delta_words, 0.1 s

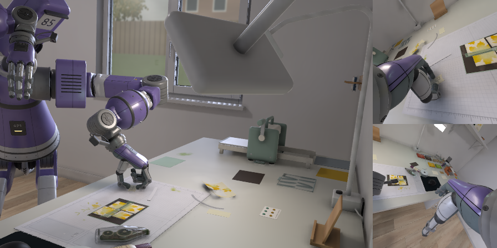R -427 89 897, 0 100 0, 33 0 -94, 96, tips 15 -12 123, 21 106 124, 4 106 125, -13 107 122. L -136 366 945, 0 100 -1, -100 0 2, 7, tips 17 -30 106, 18 -61 107, 6 -44 74, -10 -40 66. Camera 364, 1 16 99, 100 -6 0

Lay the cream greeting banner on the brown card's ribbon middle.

R right 0 L right 0 close 2t500500499i500501500m500500500r500500501
